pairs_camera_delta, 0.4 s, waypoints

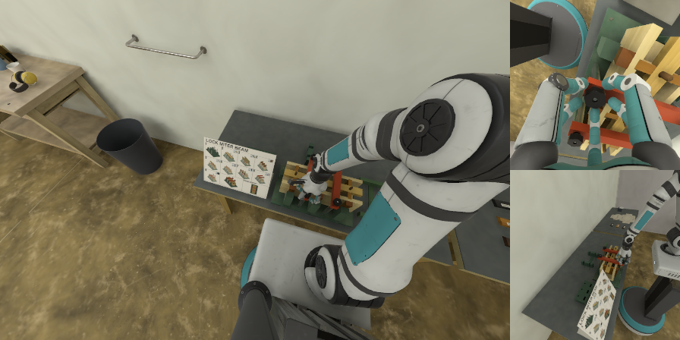R 243 107 797, 1 52 86, 78 -54 31, 46, tips 0 -31 147, 29 -9 146, 18 25 147, -19 25 146, -29 -10 146. Base. Camera 949, 0 -50 -86

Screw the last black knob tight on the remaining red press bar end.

position x=+0 y=+0 z=-1 rotation rx=-0.5 ry=-24.8 rz=-42.2 grip=-4 thumb thumb_x=+0 thumb_y=+4 thumb_z=-1 index index_x=-3 index_y=+0 index_z=+0 middle middle_x=-2 middle_y=-3 middle_z=-1 ring ring_x=+2 ring_y=-2 ring_z=+0 little little_x=+2 little_y=+1 little_z=+0 | base forward=+0 left=+0 turn_left=+0.0
